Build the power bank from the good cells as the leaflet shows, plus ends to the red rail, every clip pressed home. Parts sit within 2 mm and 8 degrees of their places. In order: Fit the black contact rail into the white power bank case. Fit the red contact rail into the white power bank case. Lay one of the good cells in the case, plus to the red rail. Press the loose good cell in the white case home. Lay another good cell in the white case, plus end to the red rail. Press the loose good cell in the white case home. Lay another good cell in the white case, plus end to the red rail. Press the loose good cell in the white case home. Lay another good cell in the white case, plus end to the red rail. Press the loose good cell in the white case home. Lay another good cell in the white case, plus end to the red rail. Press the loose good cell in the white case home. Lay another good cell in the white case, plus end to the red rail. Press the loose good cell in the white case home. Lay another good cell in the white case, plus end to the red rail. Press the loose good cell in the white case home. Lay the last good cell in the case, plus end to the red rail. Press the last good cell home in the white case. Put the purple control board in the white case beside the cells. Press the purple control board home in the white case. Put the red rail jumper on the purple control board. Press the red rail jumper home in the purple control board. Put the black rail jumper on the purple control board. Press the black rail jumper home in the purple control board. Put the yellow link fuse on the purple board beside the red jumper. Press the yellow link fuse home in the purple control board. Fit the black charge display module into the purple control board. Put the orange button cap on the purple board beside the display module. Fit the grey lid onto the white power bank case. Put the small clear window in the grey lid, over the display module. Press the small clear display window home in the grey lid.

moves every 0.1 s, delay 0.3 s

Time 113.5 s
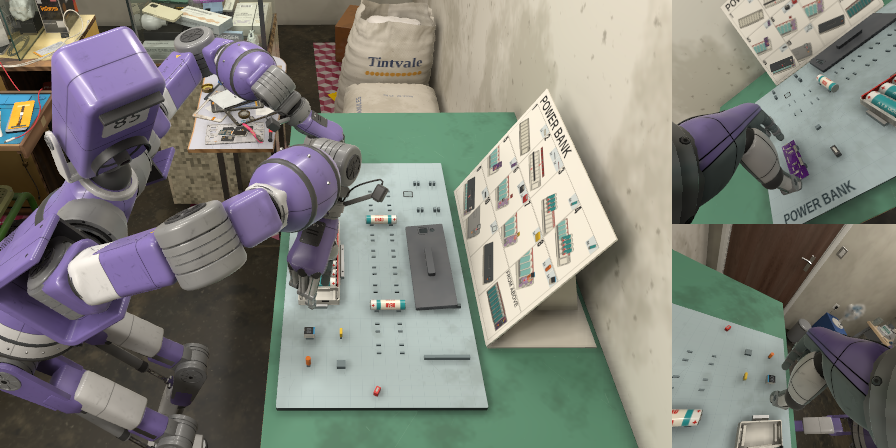C543 R492702426499600501468500405024t515520624i515574626m506544575r490540566e456642393 L494717530500600499400500500043t515493625i515414626m506456575r490460567e419676588

R501497473500459500500
R501497474500459500500e471530450
R500497473500459500500e470544449
R500498472500460500500e467549454
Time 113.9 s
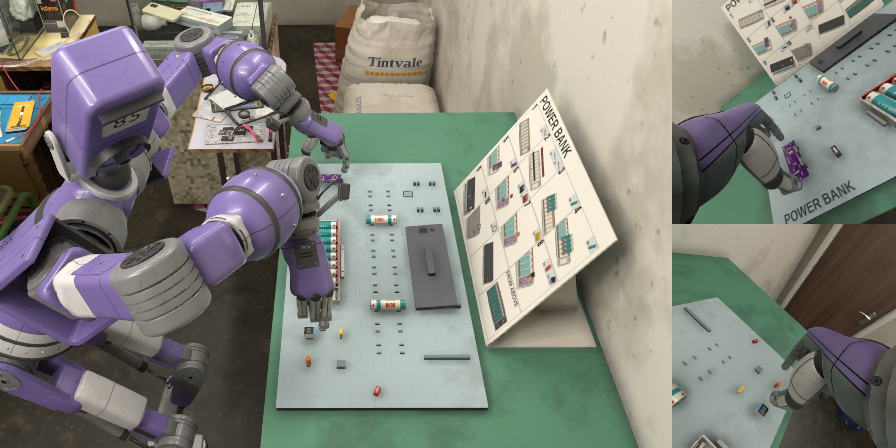C543 R493701414500600500529500404024t515520624i515574626m506544575r490540566e446643375 L494716530501600499400501500043t515493625i515414626m506456575r490460567e419676588

R501497472500460500500e463546462
R501497472499459500500e458539468
R500497474499463499500
R500497476500466499500
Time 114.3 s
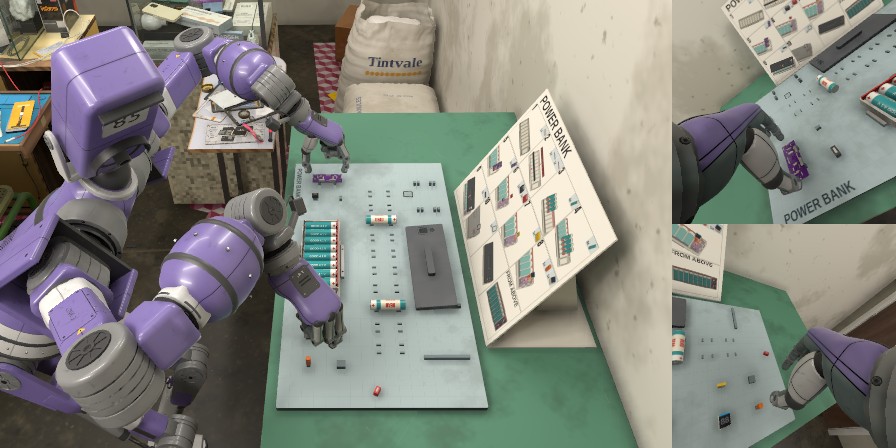C543 R493700402500600501579501438024t515520624i515574626m506544575r490540566e433660354 L494716530501600499400501500043t515493625i515414626m506456575r490460567e419676588

R500498481500471500500
R501499486500478500500
R501499490500485500500
R500499493500490500500
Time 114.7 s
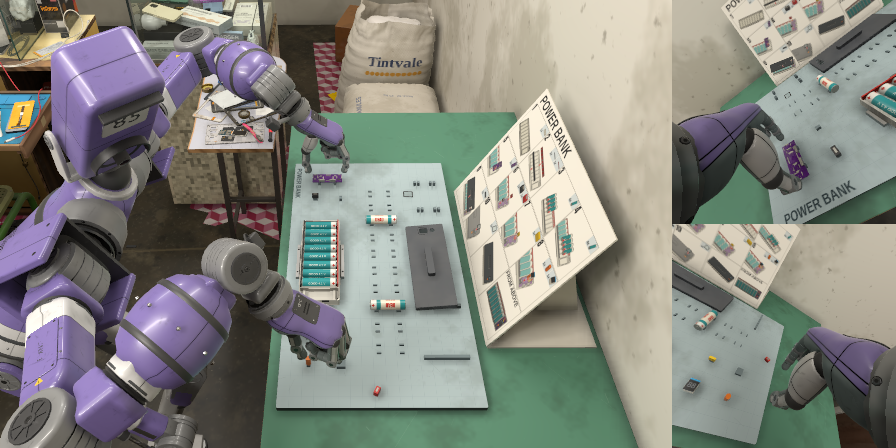C543 R493698391500600500600500490024t515520624i515574626m506544575r490540566e417673343 L494716530501600499400501500043t515493625i515414626m506456575r490460567e419676588

R500500496500495500500
hold
hold
hold
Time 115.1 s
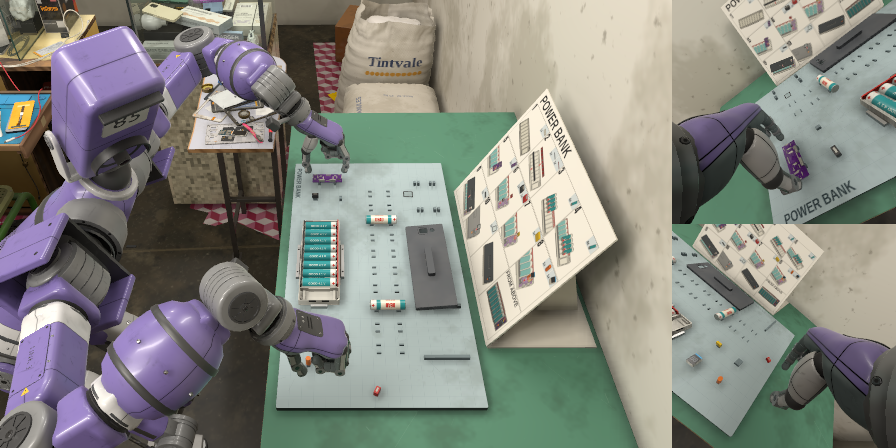C543 R494698386500600500599500516024t515520624i515574626m506544575r490540566e412676341 L494716530501600500400501500043t515493625i515414626m506456575r490460567e419676588

hold
R500500501
hold
R500500501
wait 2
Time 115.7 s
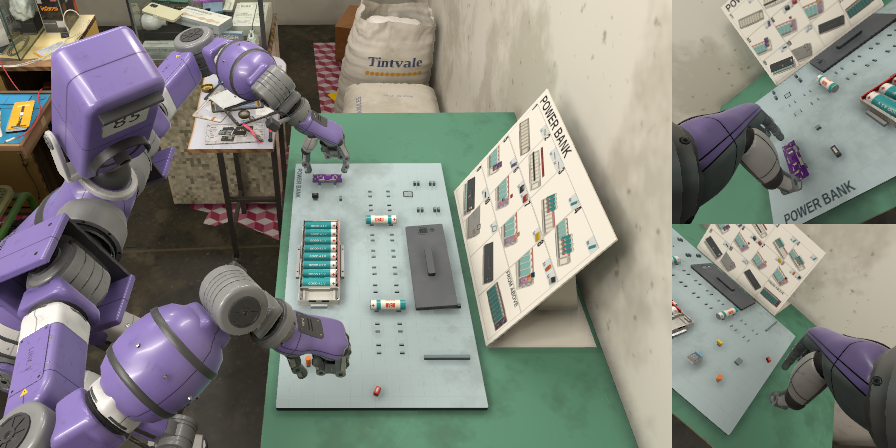C543 R494698386500600500599500517024t515520624i515574626m506544575r490540566e412676341 L494716530501600500400501500043t515493625i515414626m506456575r490460567e419676588

L501504500
L501508499501500501500
L501508499
L501506500t500499500i500502500
L500505501t500497500i500504500
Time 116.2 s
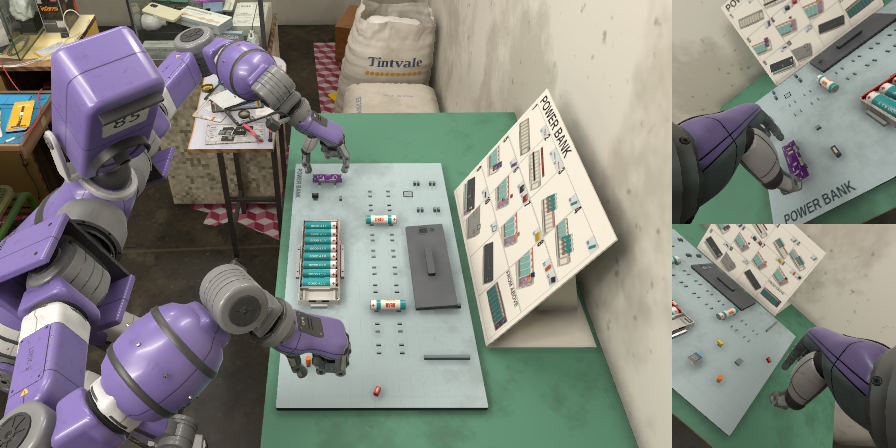C543 R494698386500600500599500517024t515520624i515574626m506544575r490540566e412676341 L494717530501600500400501500043t515493625i515414626m506456575r490460567e420676588

hold
Lt500497500i500504500
Li500505500
Lt500497500i500499500
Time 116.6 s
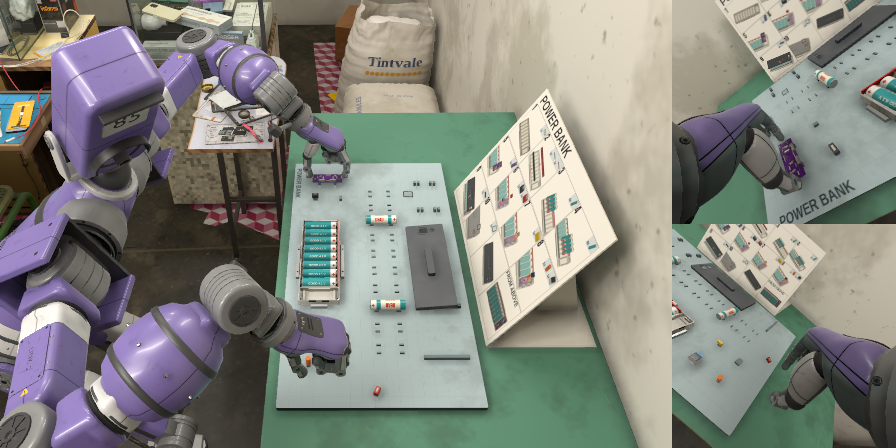C543 R494698386500600500599500517024t515520624i515574626m506544575r490540566e412676341 L494720530500600501400500500041t515492625i515416626m506456575r490460567e420677587

Lt500499500i500502500r500500499
Lt501494499i501507499m500500498r500500498
Lt501494499m500500497r500500497
Lt501492499i501509499m500500497r500500497
Lt500492499i501509499m500500497r500500497
Lt500491499i501509499m500500497r500500497
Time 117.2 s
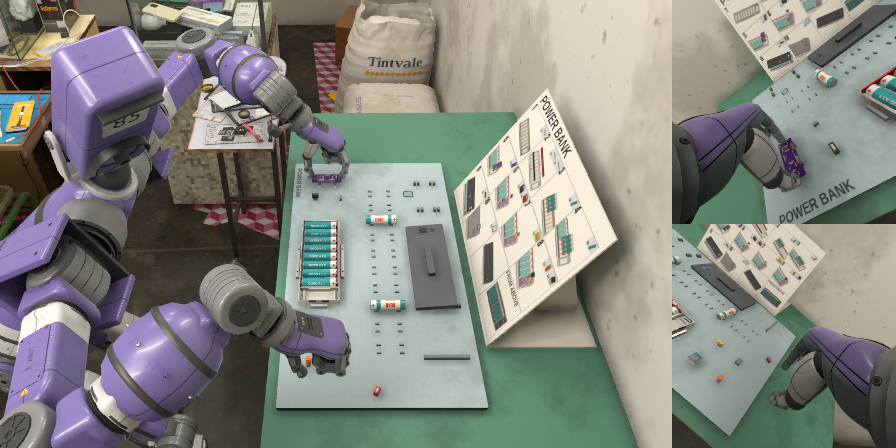C543 R494698386500600500599500517024t515520624i515574626m506544575r490540566e412676341 L494720530500600500400500500033t515487624i515422625m506456573r490460565e420677587

Lt500490499i501510499m500500497r500500497
Lm500500497r500500497
L500499500m500500497r500499497
L500496499i501511499m500500497
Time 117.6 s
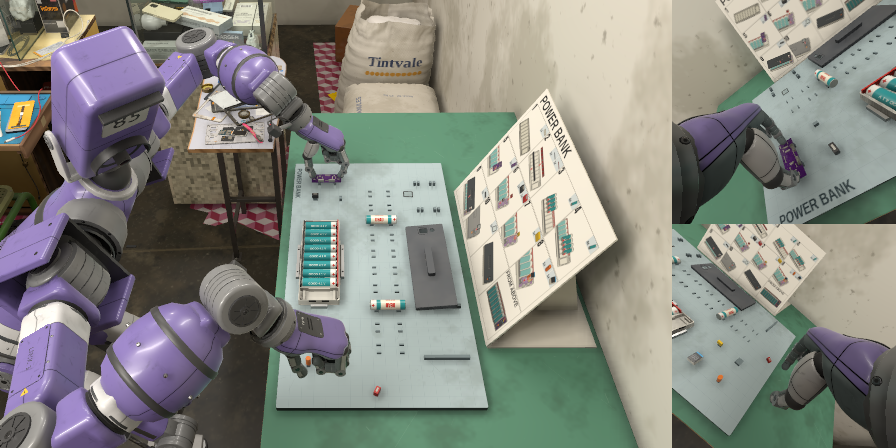C543 R494698386500600500599500517024t515520624i515574626m506544575r490540566e412676341 L494720530500600500400500500030t515485624i515424625m506456570r490460562e420677587

L500489499
L500483497m500500497r500499498
L500482483e514486492
L499484467e525481486
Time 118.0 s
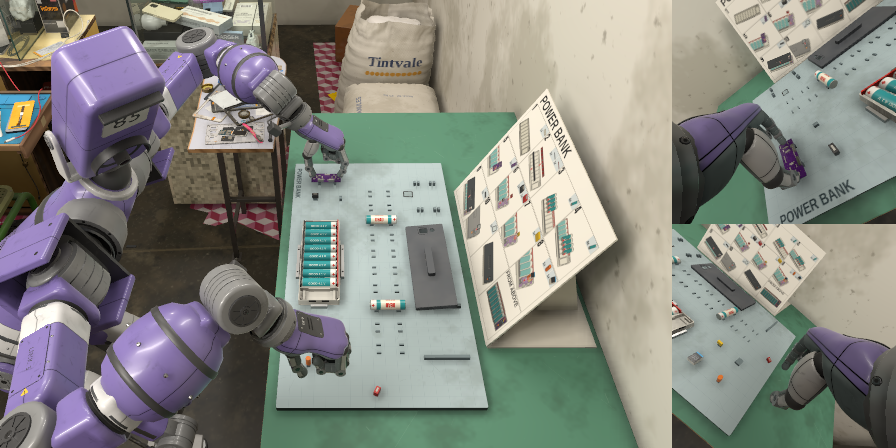C543 R494698386500600500599500517024t515520624i515574626m506544575r490540566e412676341 L494719530500600500400500500030t515485624i516424625m506456566r490459558e420677587

L498490454m500499499r500499499e534480480
L498497448e539481474
L498500445e541481469
L498500446e540482463
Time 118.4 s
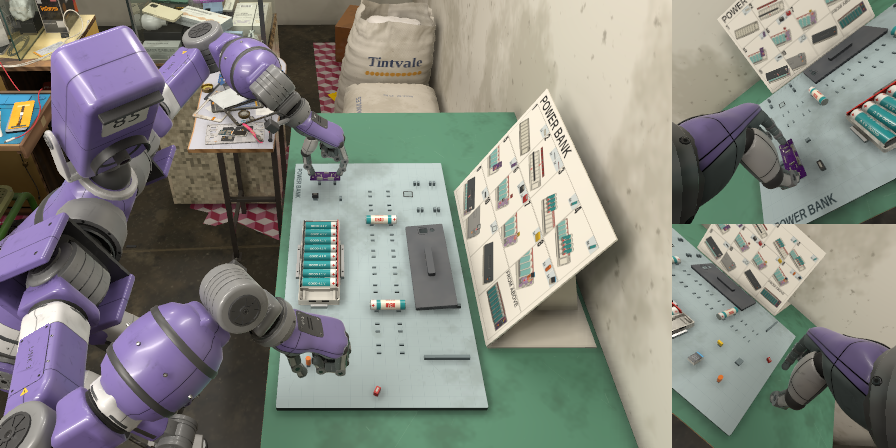C543 R494698386500600500599500517024t515520624i515574626m506544575r490540566e412676341 L494711520500600500400500500030t515485624i516424626m506456563r490458556e426671584

L498500445e539483458
L497501446e535486456
L497500445e532486452
L498500444
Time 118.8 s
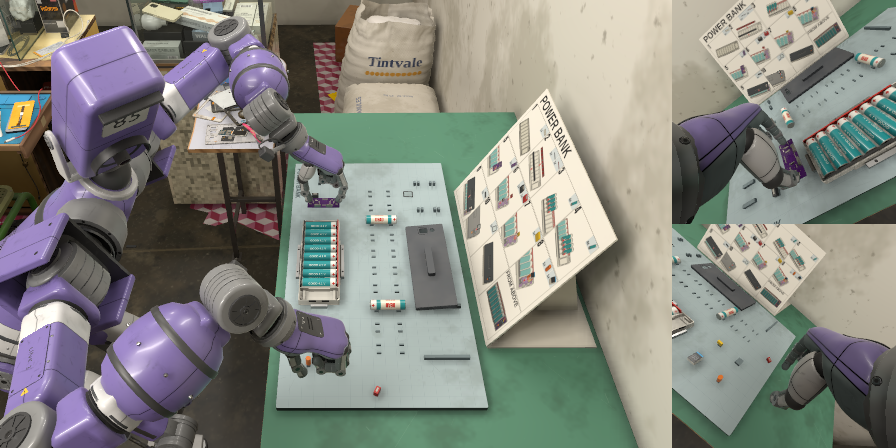C543 R494698386500600500599500517024t515520624i515574626m506544575r490540566e412676341 L493711496500600501400500500030t515485624i516424626m506455563r490457555e444663571

L498500445
L498500447
L498500447e515493447
L497501448
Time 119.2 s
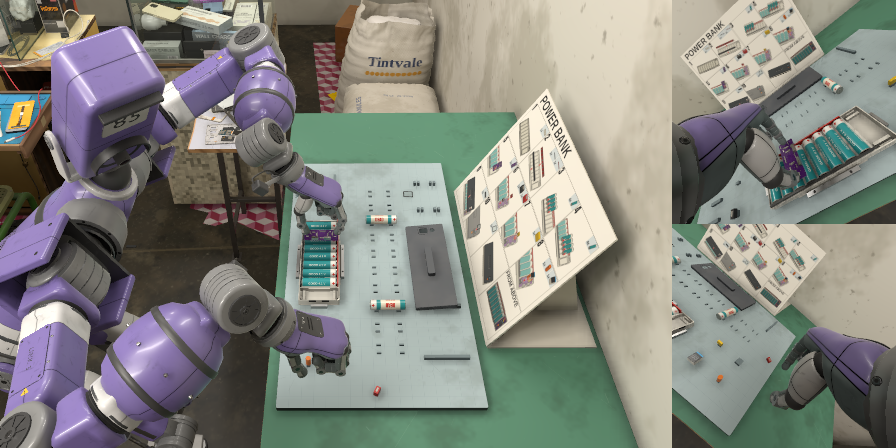C543 R494698386500600500599500517024t515520624i515574626m506544575r490540566e412676341 L493711472499600501400499500030t515485624i516424626m506455563r490457555e459657550

L498505458
L499510470
L499512485
L499511495
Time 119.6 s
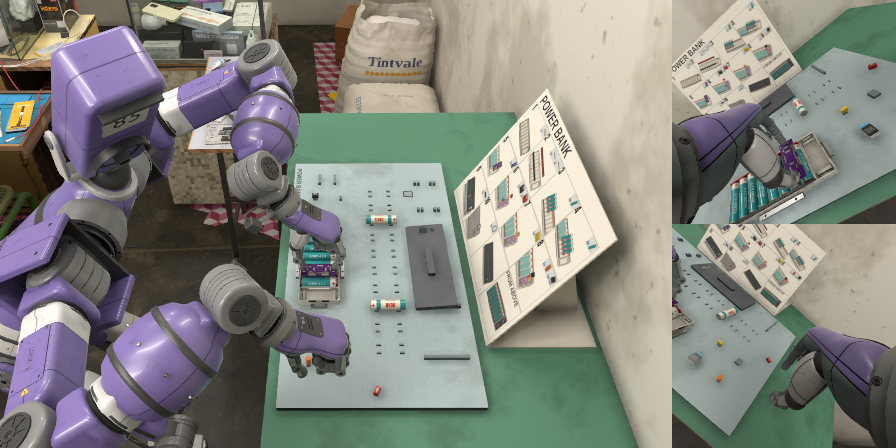C543 R494698386500600500599500517024t515520624i515574626m506544575r490540566e412676341 L492712449499600501400499500030t515485624i516424626m506455563r490457555e466655527

L500507499
hold
hold
hold
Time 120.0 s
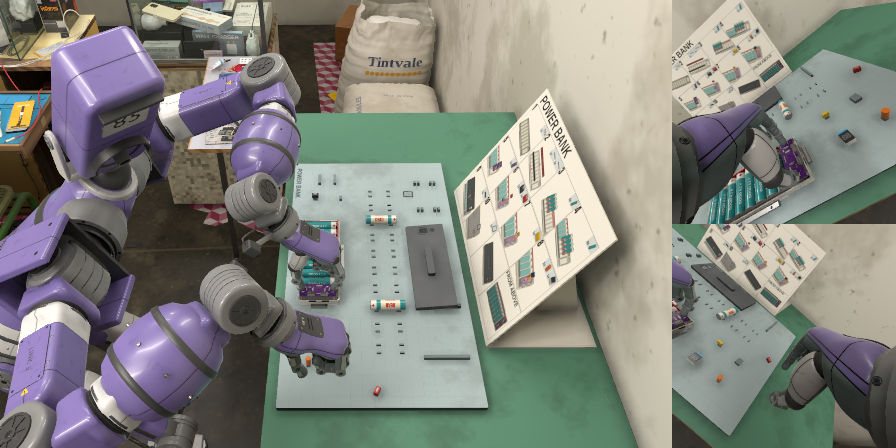C543 R494698386500600500599500517024t515520624i515574626m506544575r490540566e412676341 L492716443499600501400499500030t515485624i516424626m506455563r490457555e468658518

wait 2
L501501501499499499500
L501502501498499499500
L501502501
L500502500499500500500
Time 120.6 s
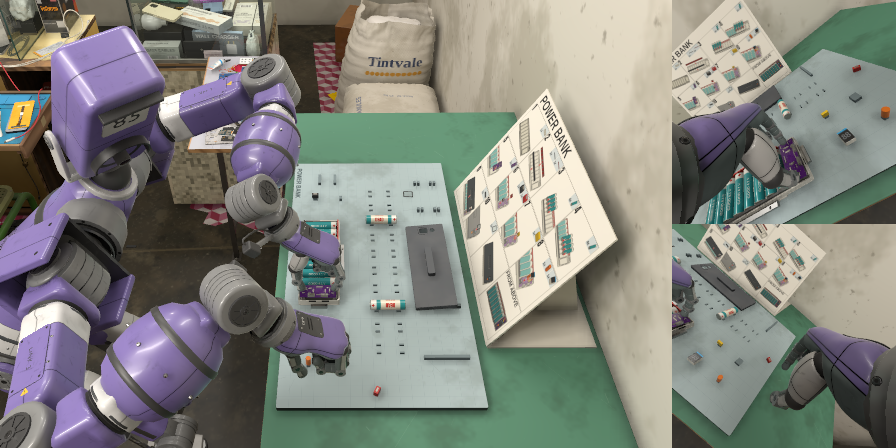C543 R494698386500600500599500517024t515520624i515574626m506544575r490540566e412676341 L492717443500600500400500500030t515485624i516424626m506455563r490457555e468658519

L500503500
L500504500
L500504500
L500504500
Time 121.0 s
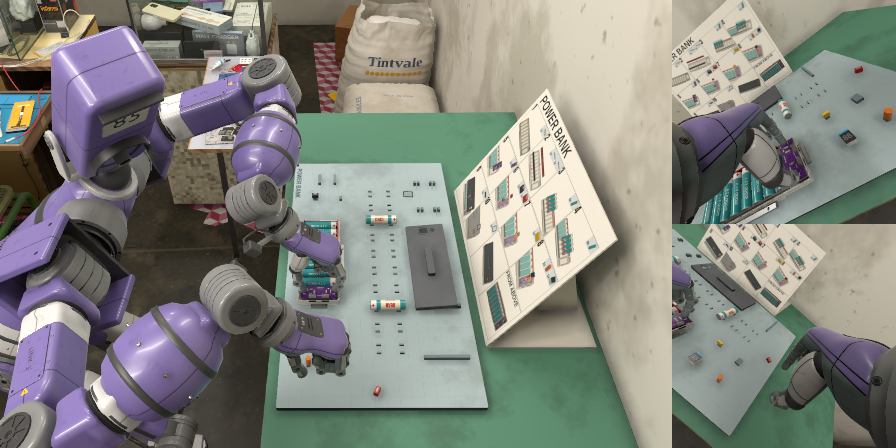C543 R494698386500600500599500517024t515520624i515574626m506544575r490540566e412676341 L492717443501600498400501499030t515485624i516424626m506455563r490457555e469659519

L500504500
L500505500
L500508500e500500499
L500510500
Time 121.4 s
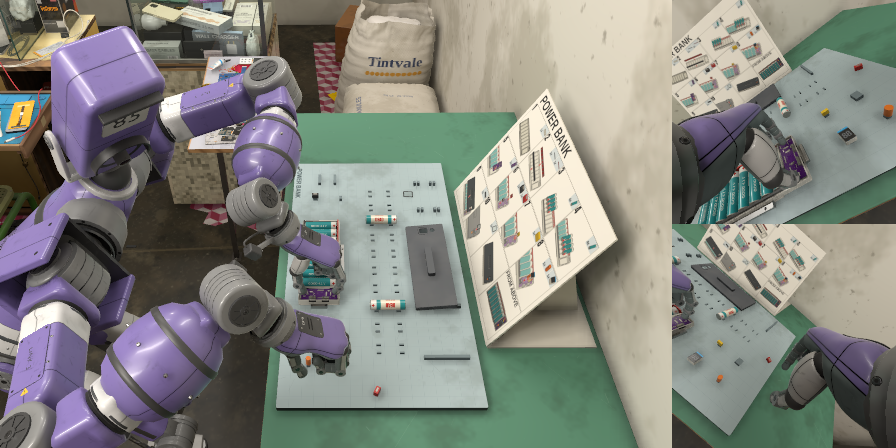C543 R494698386500600500599500517024t515520624i515574626m506544575r490540566e412676341 L492719443501600498400501499030t515485624i516424626m506455563r490457555e469660519

hold
hold
hold
L500506501
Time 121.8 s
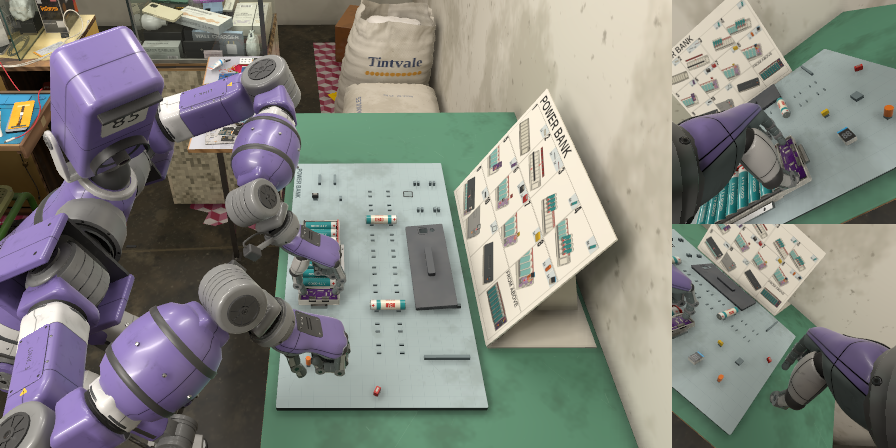C543 R493698386500600500599500517024t515520624i515574626m506544575r490540566e412676341 L492719443501600497400501499031t515486624i515425625m506455563r490457555e469659519

L500503501
L500501500t501492500i500506499m500500503r500501502
L499500500t500497500i499500500m500501506r500501505
Lt500500501i499496500m500501510r500500507
L500500500t500501500i500496500m500501508r500500507
Li500496500m500500505r500501505
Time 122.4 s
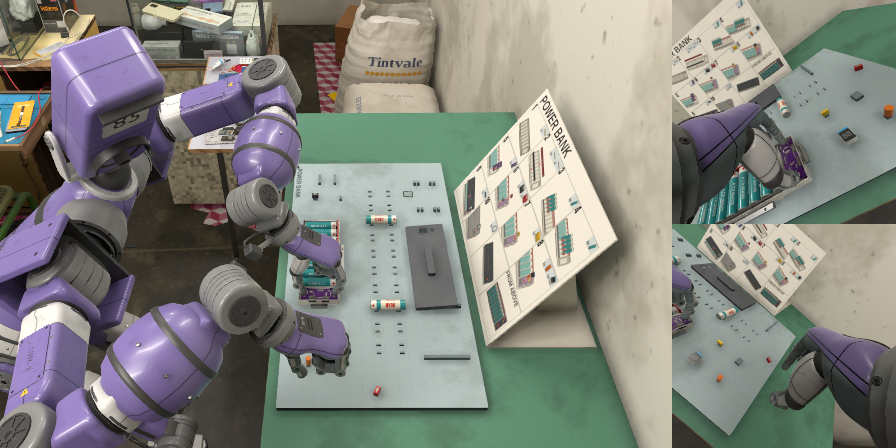C543 R494698386500600500599500517024t515520624i515574626m506544575r490540566e412676341 L492719443501600498400501499031t515486624i516425625m506455563r490457556e469659519

Li500496500m500500502r500502503
hold
Lt500502500i500495500r500501501
hold
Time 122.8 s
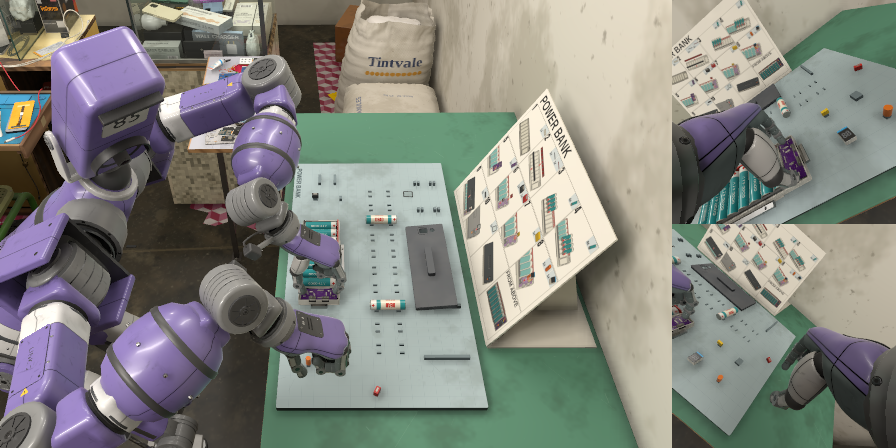C543 R494698386500600500599500517024t515520624i515574626m506544575r490540566e412676341 L492719443501600498400501499030t515485625i515423625m506457573r490458564e469659519

hold
L505499500i499495500
L509498500501500500500t500503500i499494500
L514499500t500501500
L517501499501500501500i500497500
L513501499501500501500t500499500i500502500
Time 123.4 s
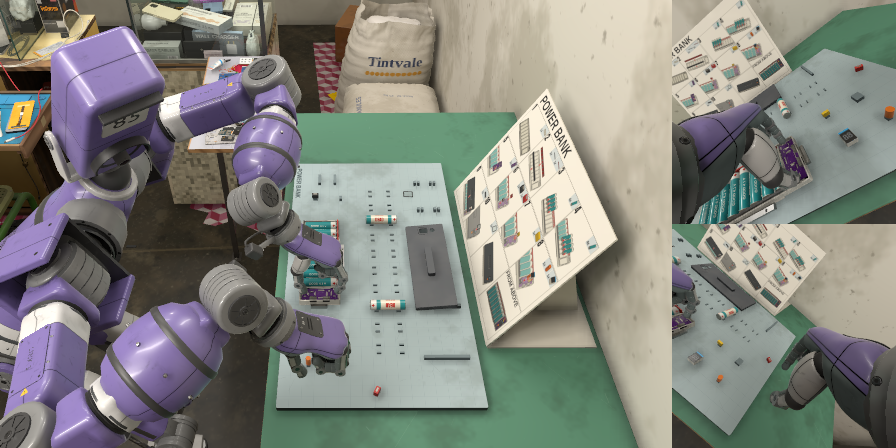C543 R494698386500600500599500517024t515520624i515574626m506544575r490540566e412676341 L493719443501600498400501499031t515486624i515424625m506457574r490460566e469659519

L508501499i500503500
L504503500i500503500
L502505500
L500506500
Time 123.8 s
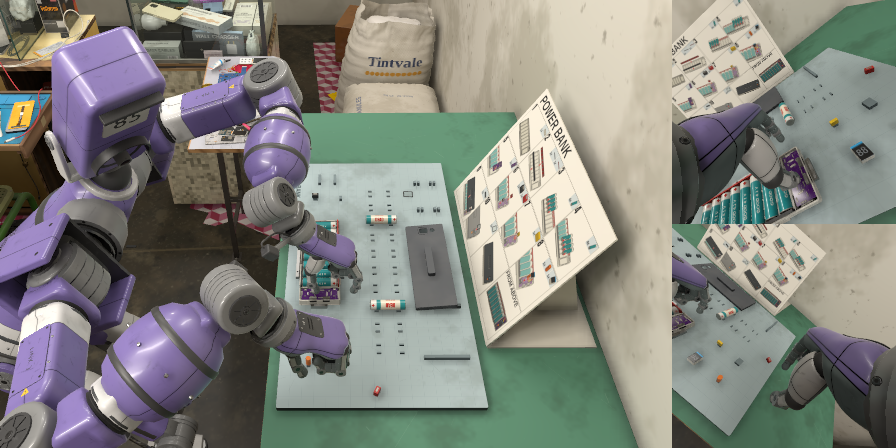C543 R494698386500600500599500517024t515520624i515574626m506544575r490540566e412676341 L499719443499600500400499499034t515487624i515418625m506457574r490460566e469660519

L500508500
L500509500
L500511501
hold
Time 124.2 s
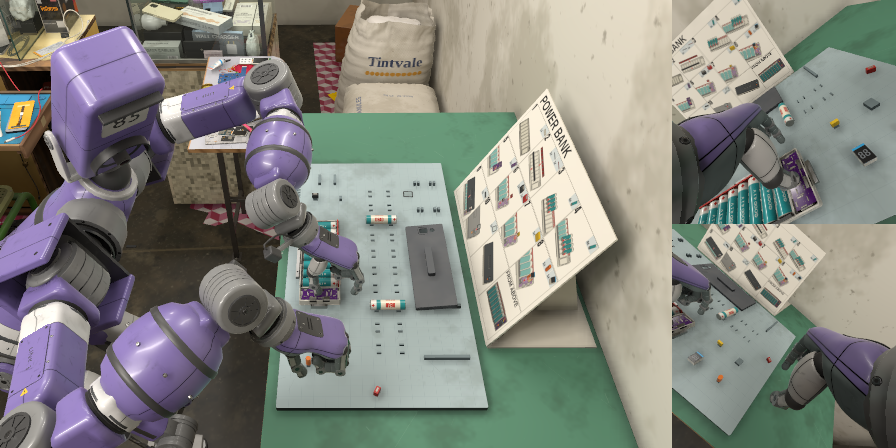C543 R494698386500600500599500517024t515520624i515574626m506544575r490540566e412676341 L499720443500600499400500499033t515486624i515420625m506457574r490460566e469661518

Lt501499501
Lt501499501
hold
hold
R505503501500503500500t500506500i500494500 L500503500
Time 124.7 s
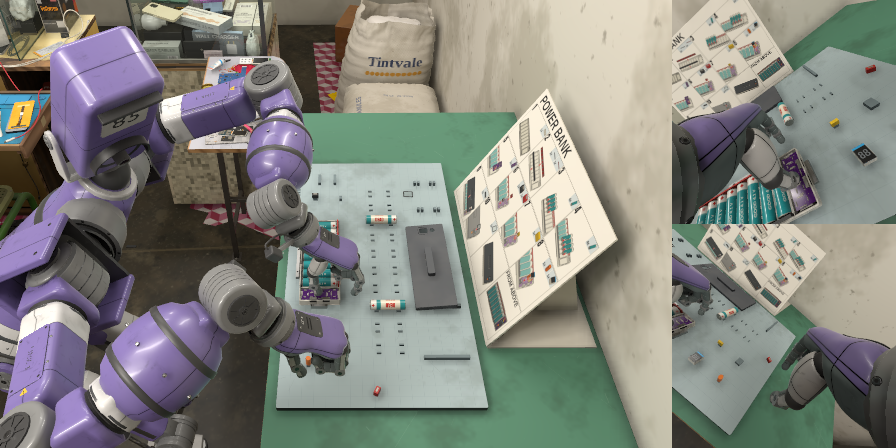C543 R494698386500600500599500517024t515520624i515574626m506544575r490540566e412676341 L500720443498600499400498499033t515487624i515420625m506457574r490460566e470662519

R511505503500508500500t500511500i500489500 L500493500t501498500e497490498
R518508505500514500500t501507499i501492499m500500499r500500499 L500478500
R523511507500519500500t500501500i500498500 L499466503t499500500
R529514509500524500500t500502500i500498500 L499467516500501499500t499501500
R533516510500527500500t501509498i501490497m500500499r500500499 L500474530500502500500
